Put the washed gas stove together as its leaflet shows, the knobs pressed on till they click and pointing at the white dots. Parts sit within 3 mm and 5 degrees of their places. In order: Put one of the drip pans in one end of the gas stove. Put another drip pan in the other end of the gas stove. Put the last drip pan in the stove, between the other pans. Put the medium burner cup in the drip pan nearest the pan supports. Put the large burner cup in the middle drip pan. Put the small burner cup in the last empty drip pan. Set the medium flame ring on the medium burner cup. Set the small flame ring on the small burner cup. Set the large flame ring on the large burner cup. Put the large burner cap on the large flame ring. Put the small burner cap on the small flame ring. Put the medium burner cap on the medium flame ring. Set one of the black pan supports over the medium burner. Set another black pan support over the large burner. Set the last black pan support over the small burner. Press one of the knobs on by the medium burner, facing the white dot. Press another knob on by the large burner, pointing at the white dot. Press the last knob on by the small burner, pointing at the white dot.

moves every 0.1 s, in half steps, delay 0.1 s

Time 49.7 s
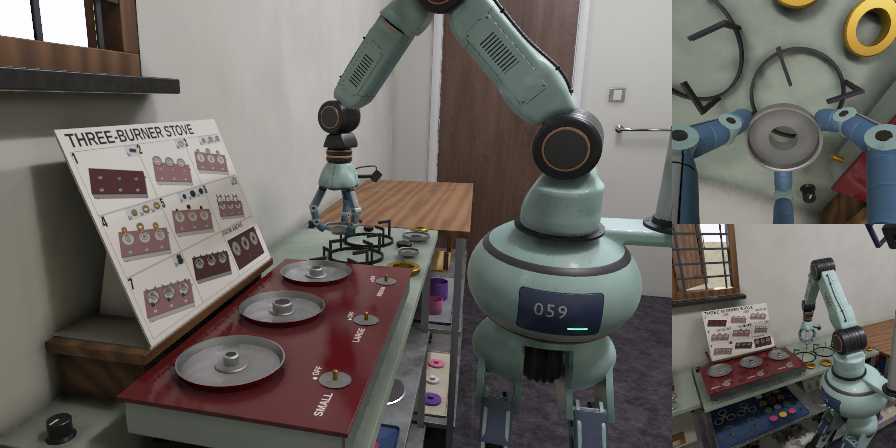C513 R501570549500600501467501406062t500461646i534519646m466519646e553445517

R476494398
R478494397
R478494397
R477494399
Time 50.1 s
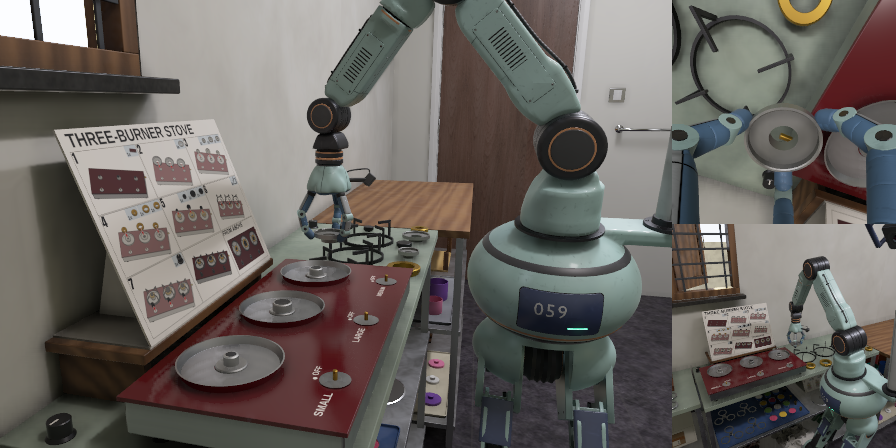C513 R497569529500600501467501406062t500461646i533519646m466519646e553444508

R479496399
R481498400
R484500414
R488506431
